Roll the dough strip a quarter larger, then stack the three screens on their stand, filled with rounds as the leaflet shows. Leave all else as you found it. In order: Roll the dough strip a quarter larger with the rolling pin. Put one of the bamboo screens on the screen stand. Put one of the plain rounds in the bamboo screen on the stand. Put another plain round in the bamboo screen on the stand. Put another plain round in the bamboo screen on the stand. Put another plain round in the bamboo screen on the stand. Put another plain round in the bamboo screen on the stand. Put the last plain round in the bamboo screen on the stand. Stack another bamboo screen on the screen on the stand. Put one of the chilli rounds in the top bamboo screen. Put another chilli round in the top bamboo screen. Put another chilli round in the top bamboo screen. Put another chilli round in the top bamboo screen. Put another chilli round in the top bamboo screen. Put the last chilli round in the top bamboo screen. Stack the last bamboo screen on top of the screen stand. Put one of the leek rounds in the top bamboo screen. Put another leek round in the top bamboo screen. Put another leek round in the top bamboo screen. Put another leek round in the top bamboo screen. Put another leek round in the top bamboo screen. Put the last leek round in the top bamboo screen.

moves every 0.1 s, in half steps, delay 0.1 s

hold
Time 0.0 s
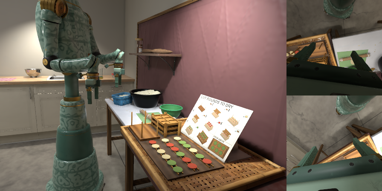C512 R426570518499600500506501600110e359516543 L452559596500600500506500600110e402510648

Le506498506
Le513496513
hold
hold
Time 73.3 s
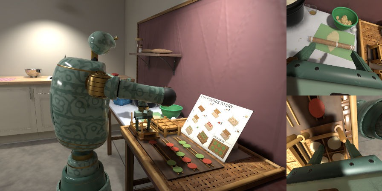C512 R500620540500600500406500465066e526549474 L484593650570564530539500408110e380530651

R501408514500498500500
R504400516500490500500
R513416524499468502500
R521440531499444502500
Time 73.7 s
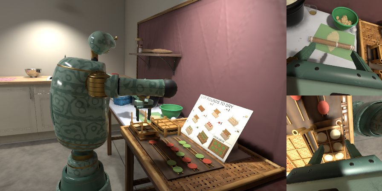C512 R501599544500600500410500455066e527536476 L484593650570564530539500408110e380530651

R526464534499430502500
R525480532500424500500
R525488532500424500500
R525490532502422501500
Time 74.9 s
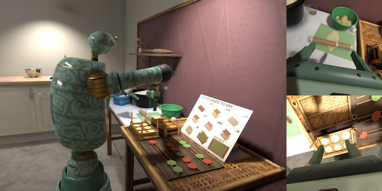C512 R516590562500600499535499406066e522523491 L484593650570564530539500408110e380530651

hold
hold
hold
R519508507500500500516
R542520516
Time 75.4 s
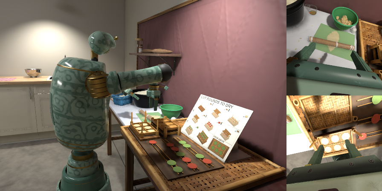C512 R518590562500600499535499406074e522523491 L484593650570564530539500408110e380530651

R561532523
R566542526
R561558523
R548568517
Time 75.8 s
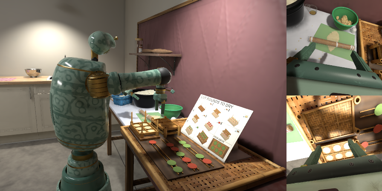C512 R531599567499600499535499406082e521530497 L484593650570564530539500408110e380530651

R532566510
R517554506
R505532503
R502512501
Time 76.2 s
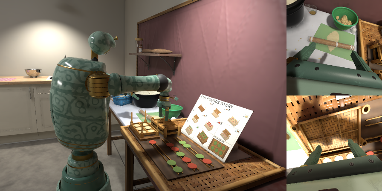C512 R535611568500600499535499406082e519538501 L484593650570564530539500408110e380530651

hold
hold
R500518500
R500538500
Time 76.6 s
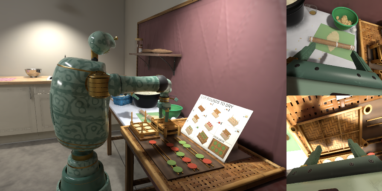C512 R536612568500600499535499406082e519539501 L484593650570564530539500408110e380530651

R498540499
R498530499
R498518499
R500510500
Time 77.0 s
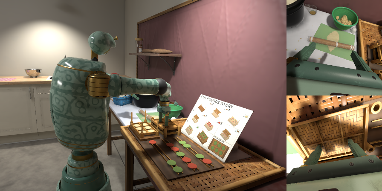C512 R535619568500600499535499406082e519542502 L484593650570564530539500408110e380530651

hold
hold
hold
R500502500500500500472
hold
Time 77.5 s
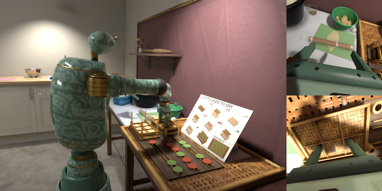C512 R536619568500600499535499406081e518543501 L484593650570564530539500408110e380530651

hold
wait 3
R500484500
R500462500
R500430500
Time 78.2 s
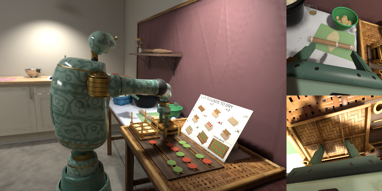C512 R536618568500600499535500406063e519543501 L484593650570564530539500408110e380530651

R497408498
R489398496
R476406490
R447434480500502500500
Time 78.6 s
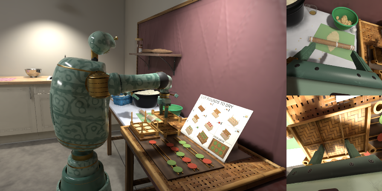C512 R534599568500600500535500406063e520529498 L484593650570564530539500408110e380530651

R420464470
R402486465
R401496464499502502500
R399500463
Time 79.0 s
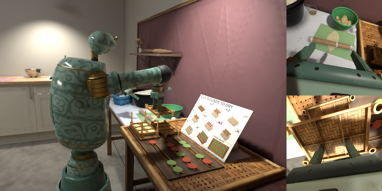C512 R520592563501600500534500406063e522524492 L484593650570564530539500408110e380530651

R402500465499502502500
R421506471
R449512481
R474510489
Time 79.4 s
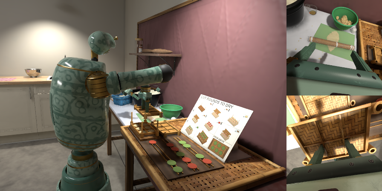C512 R500593556501600500533500406063e523524489 L484593650570564530539500408110e380530651

R490504497
hold
hold
R500504500
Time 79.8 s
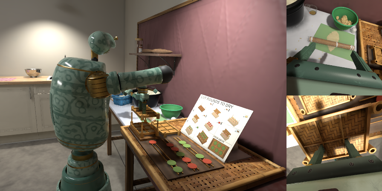C512 R498594556500600500533500406063e523524489 L484593650570564530539500408110e380530651

R500510500
R500514500
R498514499
R499518497
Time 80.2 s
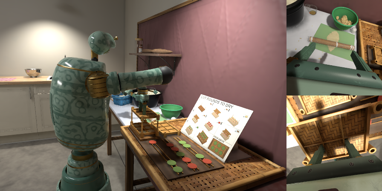C512 R498596556500600500533500406063e523526489 L484593650570564530539500408110e380530651

R499526497
R499528497
hold
hold
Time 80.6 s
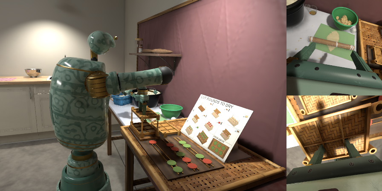C512 R498596556500600501533501406063e523526489 L484593650570564531539501408110e380530651

R499510497
R499496497
R497490493496496500500
R493490491497494501500
R494492494
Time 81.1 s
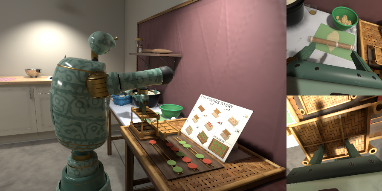C512 R498595555500600500534500406063e523525489 L484593650570564530539500408110e380530651

R498496496500498500500
R500498500
hold
hold
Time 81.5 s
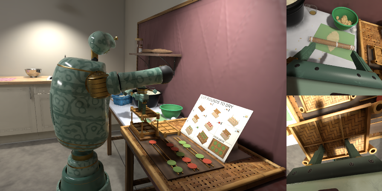C512 R498595555500600499536499407063e523524489 L484593650570564530539500408110e380530651

R499502497
R499506497
R500512500
R500514500
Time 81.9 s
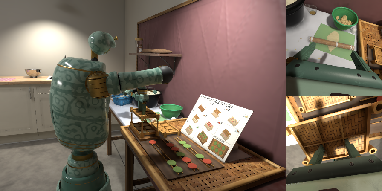C512 R498596555500600499536499407063e523525489 L484593650570564530539500408110e380530651

R498518499
R498520499
hold
R500504500
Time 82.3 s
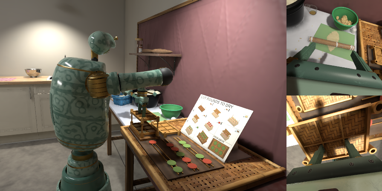C512 R497600555500600499536499407063e523528490 L484593650570564530539500408110e380530651

hold
hold
R498518499
R498538499
R498552499
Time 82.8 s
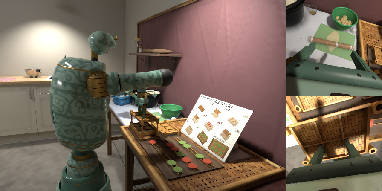C512 R497604555500600499536499407063e523530490 L484593650570564530539500408110e380530651

R500552500
R500542500
R498528499
R498518499
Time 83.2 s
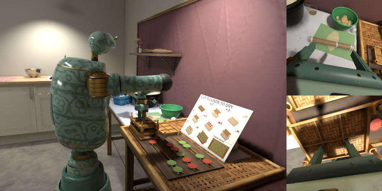C512 R497612555500600499536499407063e523535491 L484593650570564530539500408110e380530651

R499514497
R501508498
hold
hold
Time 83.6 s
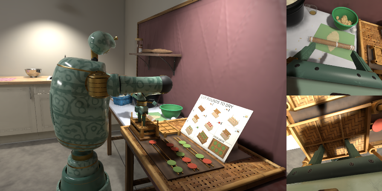C512 R498615555500600501536501407063e524537490 L484593650570564530539500408110e380530651

R499502497497500501510
R499502497496500500509
hold
hold
hold
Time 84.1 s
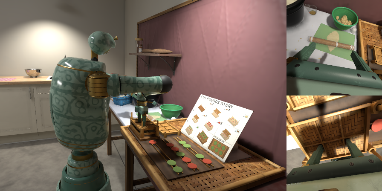C512 R498615555500600500536500407072e523537491 L484593650570564530539500408110e380530651

hold
R500474500
R501444498500502500500
R506418490500508500500
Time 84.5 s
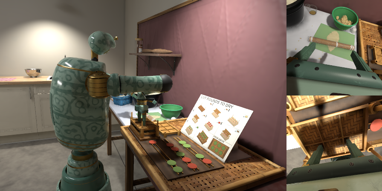C512 R498609555500600500536500407072e524534490 L484593650570564530539500408110e380530651

R513412475500516500500
R531436449498536499500
R548470424498554499500
R556492410500562500500
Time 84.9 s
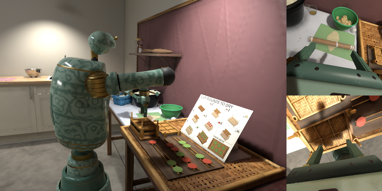C512 R504596545501600500513500401072e526526478 L484593650570564530539500408110e380530651

R558498404500564500500
R557500406497562501500
R557502406497562501500
R556506410498556499500
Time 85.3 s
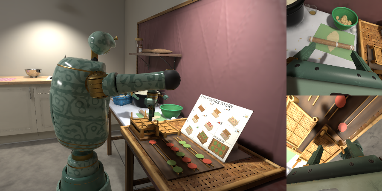C512 R516596526500600500468500405072e527528455 L484593650570564530539500408110e380530651

R556510410498550499500
R557518408498542499500
R555522409500534500500
R555526412500530500500
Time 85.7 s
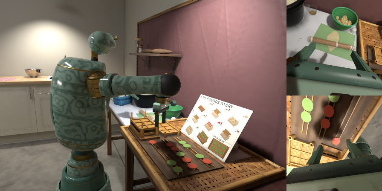C512 R528600507500600500440500420072e522531436 L484593650570564530539500408110e380530651

R555526412498530499500e468508432
R556526410498530499500
R555526412500528500500
R554526414500528500500
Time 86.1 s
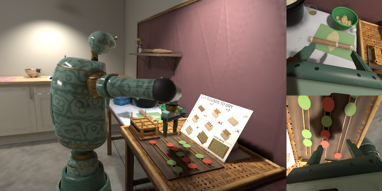C512 R538605490500600500426500432072e517532425 L484593650570564530539500408110e380530651

R555526412498528499500
R557526413498528499500
R557528413498528499500
R555530412498528499500
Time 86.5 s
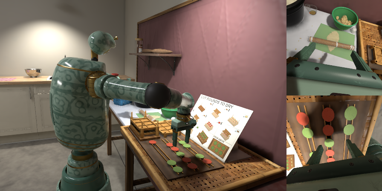C512 R552611469499600500413499451072e509536414 L484593650570564530539500408110e380530651

R551534419499526497500
R537546443501518498500
R521554468500512500500e504514505
R509538489e508508510
